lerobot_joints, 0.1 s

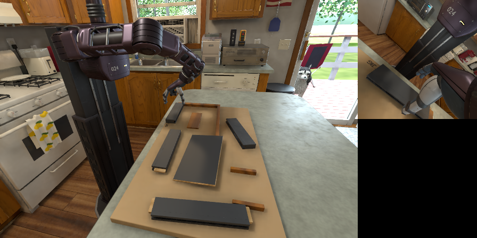R joints 97 -8 -119 79 138 -81 -125, 344 94 79, 0 0 -100, -96 -27 0, 75, tips 13 -4 105, 20 83 105, 5 83 105, -9 33 55, -18 33 50. Torso joints 768. Base. Camera 730 -560 400, -43 77 -48, 88 47 -3
{"j1.pos": 97.3, "j2.pos": -7.8, "j3.pos": -119.3, "j4.pos": 79.4, "j5.pos": 138.0, "j6.pos": -80.9, "j7.pos": -124.9, "grip.pos": 93, "thumb_x.pos": 12.7, "thumb_y.pos": -4.4, "thumb_z.pos": 104.5, "index_x.pos": 19.7, "index_y.pos": 83.3, "index_z.pos": 105.5, "middle_x.pos": 5.2, "middle_y.pos": 83.2, "middle_z.pos": 105.5, "ring_x.pos": -8.6, "ring_y.pos": 33.5, "ring_z.pos": 55.1, "little_x.pos": -17.7, "little_y.pos": 32.6, "little_z.pos": 49.7, "t1.pos": 768.2, "forward.pos": 0.0, "left.pos": 0.0, "turn_left.pos": 0.0}

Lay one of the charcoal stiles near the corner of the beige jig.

{"j1.pos": 93.2, "j2.pos": -7.7, "j3.pos": -119.4, "j4.pos": 77.0, "j5.pos": 134.5, "j6.pos": -81.0, "j7.pos": -125.5, "grip.pos": 81, "thumb_x.pos": 12.7, "thumb_y.pos": 0.5, "thumb_z.pos": 104.5, "index_x.pos": 19.7, "index_y.pos": 78.4, "index_z.pos": 105.5, "middle_x.pos": 5.2, "middle_y.pos": 79.3, "middle_z.pos": 105.5, "ring_x.pos": -8.7, "ring_y.pos": 33.8, "ring_z.pos": 54.9, "little_x.pos": -18.2, "little_y.pos": 32.6, "little_z.pos": 49.8, "t1.pos": 765.6, "forward.pos": 0.0, "left.pos": 0.0, "turn_left.pos": 0.0}
